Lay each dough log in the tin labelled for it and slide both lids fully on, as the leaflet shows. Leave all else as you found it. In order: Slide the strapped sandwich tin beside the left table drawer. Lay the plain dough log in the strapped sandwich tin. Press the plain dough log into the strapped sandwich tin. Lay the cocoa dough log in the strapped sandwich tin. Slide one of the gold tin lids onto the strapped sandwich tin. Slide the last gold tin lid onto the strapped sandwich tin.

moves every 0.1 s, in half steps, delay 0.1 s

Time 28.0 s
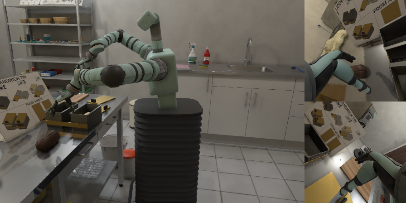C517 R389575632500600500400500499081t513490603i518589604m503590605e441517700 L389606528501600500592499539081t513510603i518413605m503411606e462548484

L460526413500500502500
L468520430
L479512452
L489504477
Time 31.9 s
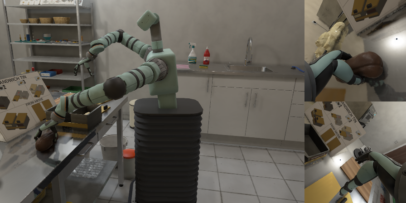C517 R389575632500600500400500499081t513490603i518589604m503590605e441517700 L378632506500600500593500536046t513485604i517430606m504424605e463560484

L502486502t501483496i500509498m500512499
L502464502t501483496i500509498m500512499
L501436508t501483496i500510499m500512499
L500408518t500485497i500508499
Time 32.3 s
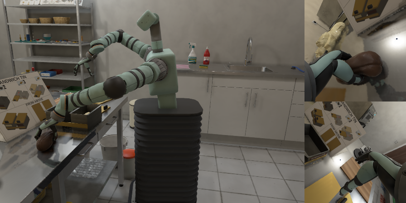C517 R388575632500600500400500499081t513490603i518589604m503590605e441517700 L378629506500600500593500536038t514482604i517434605m504429605e463559484

L499398538t500487498i500506500m500509499
L498406559t499491499i500504500
L496424577500498500500
L494440592
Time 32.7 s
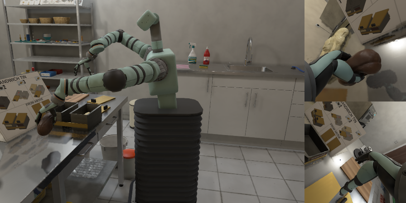C517 R389575632500600500400500499081t513490603i518589604m503590605e441517700 L377610513500600500593500536036t514481604i517434606m504431606e462551484

L493456598t499491498i500504499m500507499e445492540
L494468602500498500500t499492498i500503499e440496548
L494474606t499494499i500502499m500506499e439500555
L494476606498498500500
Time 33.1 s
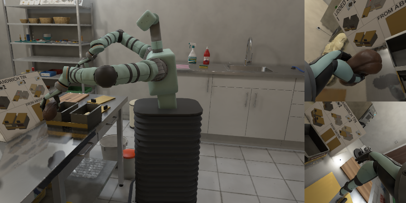C517 R388575632500600500400500499081t513490603i518589604m503590605e441517700 L375601534500600500592500538036t514482604i517434605m503432606e452549491

L494478606t499491499i500504500m500507499
L494480606500498500500t500489498i500505500
L494486606
L494492604t499491498
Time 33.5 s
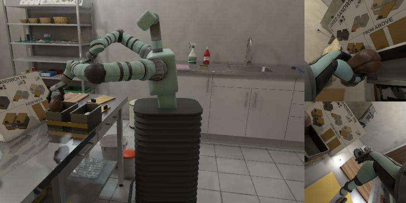C517 R389575632500600500400500499081t513490603i518589604m503590605e441517700 L373598557500600499592500540036t514482605i517435605m503432606e439549505

L496500587500498502500t499493499i500502500m500506499
L500512559t499495499i500501500m500505499
L502514530t499497499
L501506510i501500500
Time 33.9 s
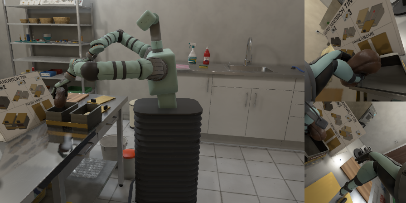C517 R388575632500600500400500499081t513490603i518589604m503590605e441517700 L372599576500600499591500541036t514482605i517434606m503433606e431550520

L502498502t499497500m500504499
Lt499493499i500502500m500505499
Lt500491499i500503500m500506499
Lt500490498
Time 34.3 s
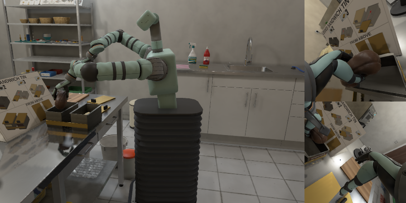C517 R389575632500600500400500499081t513490603i518589604m503590605e441517700 L371601577500600500591500541036t514482605i518435606m503433606e431551521

Lt500492499
Lt499494499i500501499
Lt499496500m500505499
L504494497i500500499
Lt499497499m500504499
hold
Lt499497499
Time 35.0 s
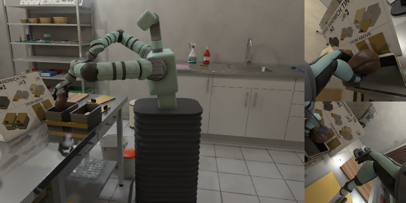C517 R389575632500600500400500499081t513490603i518589604m503590605e441517700 L372601577500600500591500541037t514483605i518434605m503433606e431551521

Lt499495499
L504498499t500490498i500504500m501506498
L504514499t500487498i500505500m501507498
L502532500i500505500
L502550500t499491499i500504500m500506499
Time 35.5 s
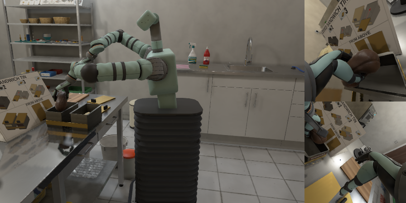C517 R389575632500600500400500499081t513490603i518589604m503590605e441517700 L372604577500600500591500541034t514481604i518435605m504434606e431552521

L502562500500500500500t499494499i500502500m500505499
L502566500t499496499i500501500
L504564499t499496499
L504552499t499497499i499500500m500504499
